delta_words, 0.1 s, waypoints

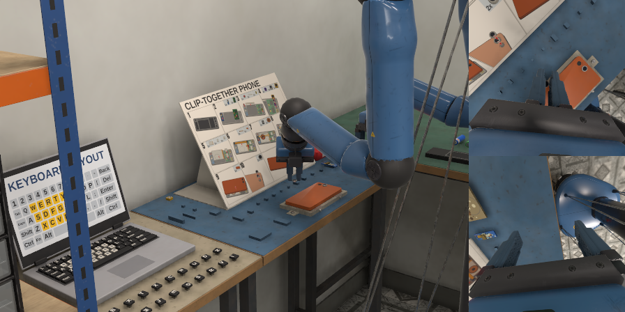R 382 640 1796, 0 100 0, 76 0 -65, 94. L 140 639 1663, 2 88 47, 100 0 -6, 12. Base. Camera 706, -1 33 94, 100 3 0

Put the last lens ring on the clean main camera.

R left 1 up 1 tipaway 0 L right 44 down 2 away 29 ccw 2 close 2 B500500500
